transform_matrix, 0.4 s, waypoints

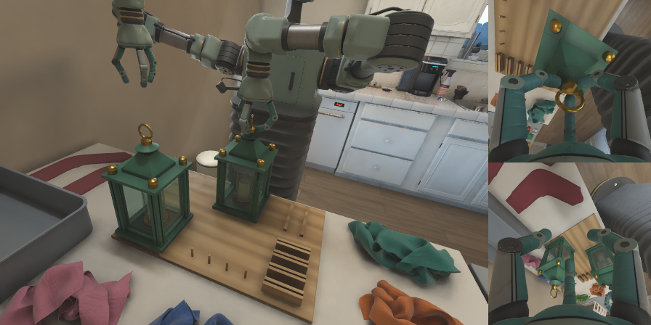R 368 -370 360, 0 0 -100, -44 90 0, 63, tips 0 -40 147, 34 20 147, -34 19 147. L 366 3 277, 0 0 -100, -56 -83 0, 30, tips 0 23 133, 20 -11 133, -19 -11 132. Base. Camera 963 186 530, -83 -27 -50, -36 93 9
right matrix: -0.900 -0.435 -0.003 0.368 -0.435 0.900 0.003 -0.370 0.002 0.004 -1.000 0.360; gripper: 0.063; thumb: 0.000 -0.040 0.147; index: 0.034 0.020 0.147; middle: -0.034 0.019 0.147
left matrix: 0.831 -0.556 0.001 0.366 -0.556 -0.831 0.002 0.003 0.000 -0.002 -1.000 0.277; gripper: 0.030; thumb: 0.000 0.023 0.133; index: 0.020 -0.011 0.133; middle: -0.019 -0.011 0.132
base: 0.000 0.000 0.000

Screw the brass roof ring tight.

right middle: -0.034 0.020 0.147
left matrix: 0.917 0.400 0.004 0.366 0.400 -0.917 0.001 0.003 0.005 0.001 -1.000 0.276; gripper: 0.029; index: 0.021 -0.010 0.133
